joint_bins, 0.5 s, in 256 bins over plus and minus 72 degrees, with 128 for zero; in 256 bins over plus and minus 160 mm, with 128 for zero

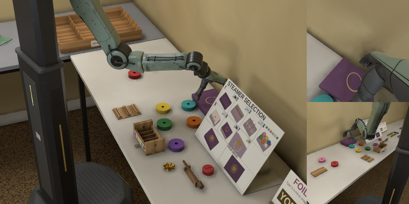R joints 49 22 77 25 -71 -38, 557 -397 76, 2 5 -100, 98 -21 0, 115, tips 19 -23 142, 27 135 143, 6 136 144, -16 136 139. Torso joints 736. Base. Camera -875 -1869 1390, 49 67 -55, 80 -59 0

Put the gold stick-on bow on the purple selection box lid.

128 128 131 128 125 129 255 128 128 128 127 127 129 127 120 129 128 124 129 128 128 128 128
